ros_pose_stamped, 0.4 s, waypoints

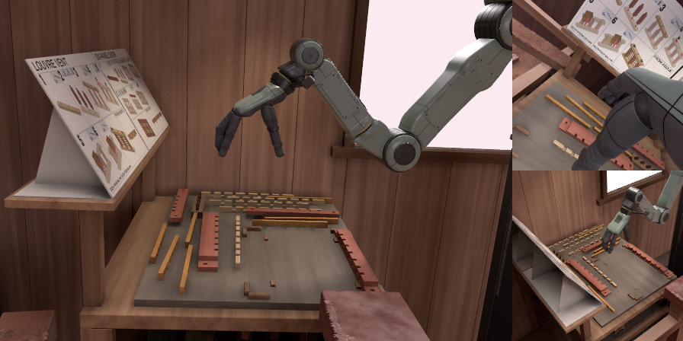R 714 66 329, 0 0 -100, 100 0 0, 115, tips 19 -13 148, 27 125 149, 5 126 150, -16 126 145. Base. Camera 833 1239 592, -11 -96 -26, -99 10 5
pose: {position: {x: 0.7137, y: 0.0660, z: 0.3294}, orientation: {x: -0.707, y: -0.707, z: 0.001, w: 0.002}}
gripper: {position: 0.1152}
thumb: {thumb_x: 0.0194, thumb_y: -0.0128, thumb_z: 0.1475}
index: {index_x: 0.0273, index_y: 0.1251, index_z: 0.1491}
middle: {middle_x: 0.0051, middle_y: 0.1257, middle_z: 0.1499}
ring: {ring_x: -0.0162, ring_y: 0.1261, ring_z: 0.1455}
base: {forward: 0.0000, left: 0.0000, turn_left: 0.000}

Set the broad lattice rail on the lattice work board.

pose: {position: {x: 0.7113, y: 0.0676, z: 0.3306}, orientation: {x: -0.707, y: -0.707, z: 0.000, w: 0.000}}
thumb: {thumb_x: 0.0193, thumb_y: -0.0128, thumb_z: 0.1476}
base: {forward: 0.0271, left: -0.0004, turn_left: -0.035}
